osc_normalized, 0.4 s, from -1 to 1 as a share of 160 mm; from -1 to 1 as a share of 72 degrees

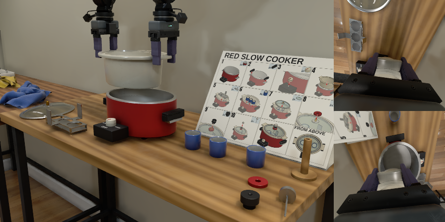R 387 -208 243, 1 0 -100, -100 -6 -1, 60. L 367 91 243, 0 1 -100, 100 7 0, 60. Base. Camera -361 -991 369, 67 69 -26, 72 -70 0

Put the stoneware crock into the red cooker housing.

[-0.172, -0.381, 0.000, 0.000, 0.000, 0.000, 0.02, -0.154, -0.383, 0.002, 0.002, 0.002, -0.003, 0.03, 0.000, 0.000, 0.000]
